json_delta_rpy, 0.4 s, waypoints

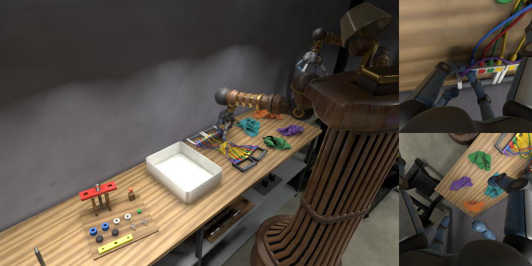R 570 -153 526, 0 0 -100, 88 47 0, 163, tips 0 -148 155, 79 1 179, 0 35 132, -80 0 179. L 761 355 46, 8 22 -97, -95 32 -1, 163, tips 0 149 155, 12 0 178, 0 -34 132, -16 0 179. Base. Camera -903 1095 1170, 80 -26 -54, -28 -96 5

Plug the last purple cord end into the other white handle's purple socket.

{"right": {"position": {"x": 0.0, "y": 0.0, "z": 0.2}, "thumb": {"thumb_x": 0.0, "thumb_y": 0.0, "thumb_z": -0.1}, "index": {"index_x": 0.7, "index_y": 0.8, "index_z": -0.1}, "middle": {"middle_x": 0.0, "middle_y": 0.2, "middle_z": 0.2}, "ring": {"ring_x": 0.3, "ring_y": -0.1, "ring_z": 0.0}}, "left": {"position": {"x": -12.0, "y": -9.7, "z": 1.7}, "rotation": {"roll": -1.8, "pitch": 0.7, "yaw": 17.2}, "thumb": {"thumb_x": 0.0, "thumb_y": -0.1, "thumb_z": 0.1}, "index": {"index_x": -15.6, "index_y": 0.5, "index_z": -9.6}, "middle": {"middle_x": 0.0, "middle_y": 0.5, "middle_z": 0.5}, "ring": {"ring_x": 16.6, "ring_y": -0.3, "ring_z": -9.7}}, "base": {"forward": 0.1, "left": 0.0, "turn_left": 0.0}}
